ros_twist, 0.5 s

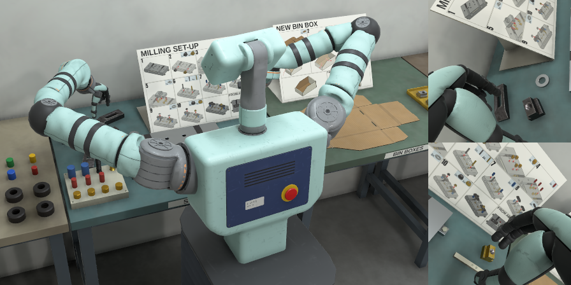R 418 -201 202, 0 0 -100, 98 -21 0, 41, tips 13 12 105, 20 66 105, 6 66 106. L 616 234 157, -1 1 -100, -67 74 1, 46, tips 13 1 105, 13 -79 106, 5 -37 63. Base. Camera -855 552 1135, 72 -36 -60, -42 -91 4

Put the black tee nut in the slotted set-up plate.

right_twist: {linear: {x: 0.000, y: -0.001, z: 0.000}, angular: {x: 0.00, y: 0.00, z: 0.00}}
right_gripper: {position: 0.042}
right_thumb: {thumb_x: 0.000, thumb_y: 0.000, thumb_z: 0.000}
right_index: {index_x: 0.000, index_y: 0.000, index_z: 0.000}
right_middle: {middle_x: 0.000, middle_y: 0.000, middle_z: 0.000}
left_twist: {linear: {x: 0.077, y: -0.073, z: -0.148}, angular: {x: -0.01, y: 0.00, z: -0.47}}
left_gripper: {position: 0.028}
left_thumb: {thumb_x: 0.000, thumb_y: -0.015, thumb_z: 0.000}
left_index: {index_x: 0.000, index_y: 0.014, index_z: 0.000}
left_middle: {middle_x: 0.000, middle_y: 0.001, middle_z: -0.002}
cmd_vel: {linear: {x: 0.000, y: 0.000}, angular: {z: 0.000}}
